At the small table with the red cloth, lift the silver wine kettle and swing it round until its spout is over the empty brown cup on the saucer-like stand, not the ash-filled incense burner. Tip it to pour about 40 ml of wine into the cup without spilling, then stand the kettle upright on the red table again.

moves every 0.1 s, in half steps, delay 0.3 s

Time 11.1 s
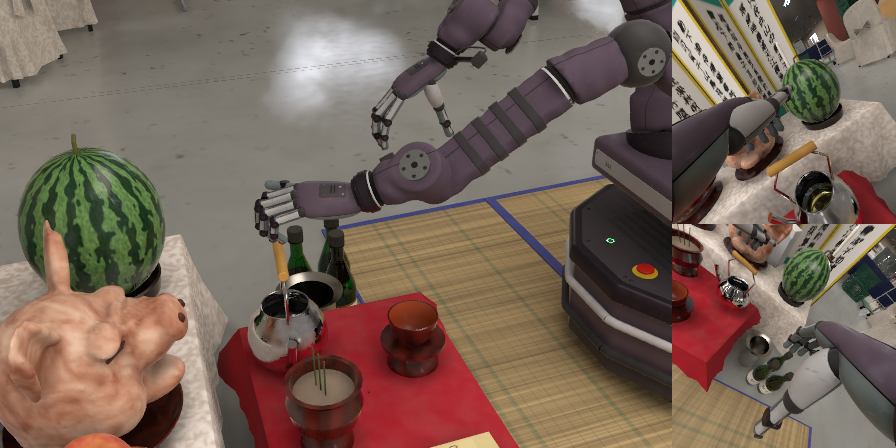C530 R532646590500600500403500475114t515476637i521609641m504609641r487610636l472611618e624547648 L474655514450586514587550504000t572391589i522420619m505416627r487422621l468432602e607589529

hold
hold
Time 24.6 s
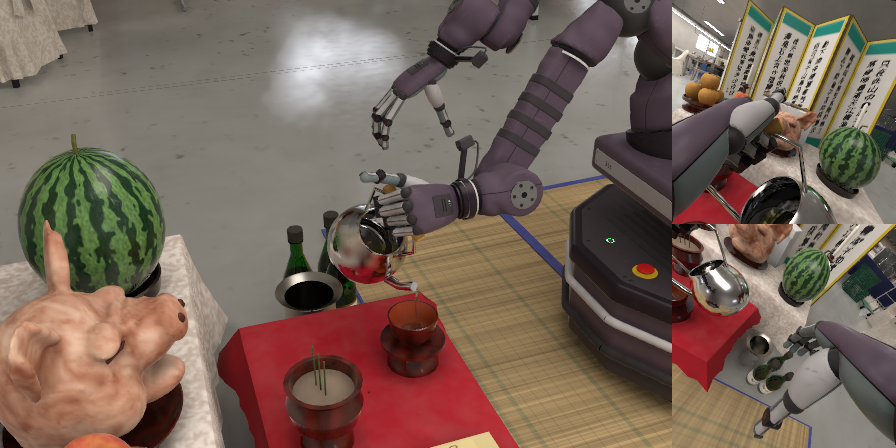C530 R532646590500600500403500475114t515476637i521609641m504609641r487610636l472611618e624547648 L502644517409532527539542582000t559386587i522461557m505462554r488464547l472465551e616581565

hold
hold
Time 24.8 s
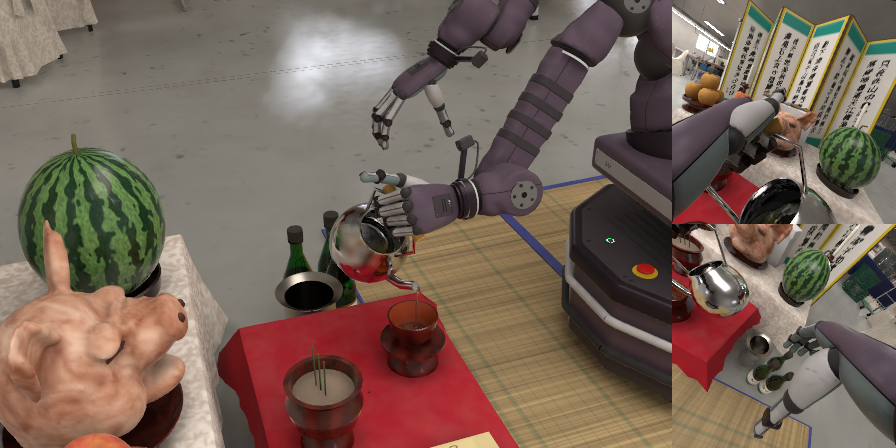C530 R532646590500600500403500475114t515476637i521609641m504609641r487610636l472611618e624547648 L502644517409532527539542582000t559386587i522461557m505462554r488464547l472465551e616581565

hold
hold
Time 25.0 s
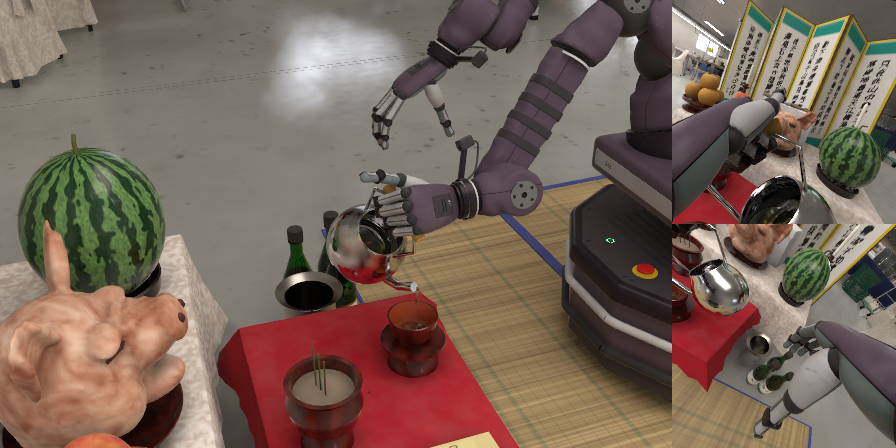C530 R532646590500600500403500475114t515476637i521609641m504609641r487610636l472611618e624547648 L502644517409532527539542582000t559386587i522461557m505462554r488464547l472465551e616581565

hold
Ll500499499
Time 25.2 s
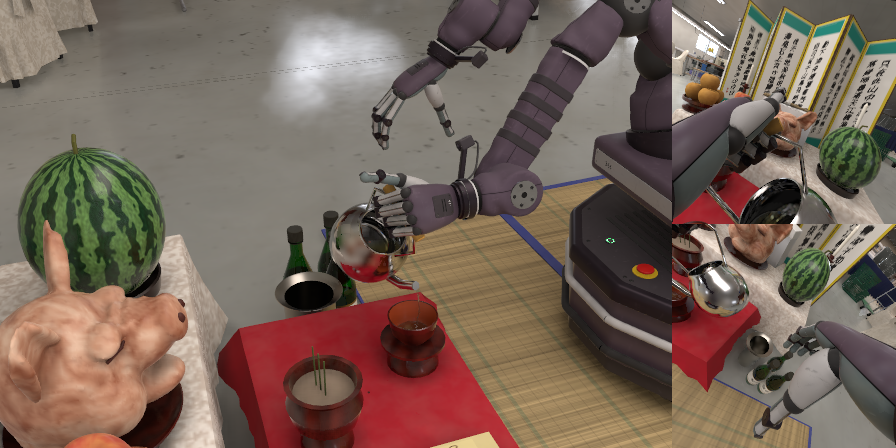C530 R532646590500600500403500475114t515476637i521609641m504609641r487610636l472611618e624547648 L502644517409532527539542582000t559386587i522461557m505462554r488464547l472465551e616581565

hold
hold
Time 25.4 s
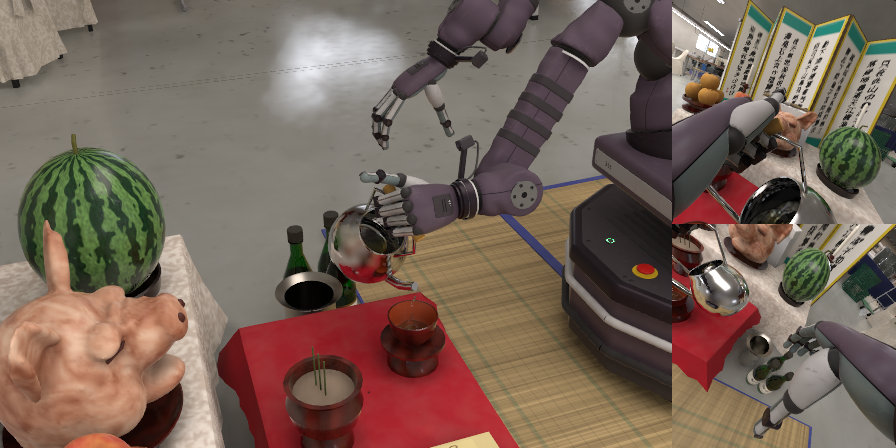C530 R532646590500600500403500475114t515476637i521609641m504609641r487610636l472611618e624547648 L502644517409532527539542582000t559386587i522461557m505462554r488464547l472465551e616581565

L503496498503500501500
hold
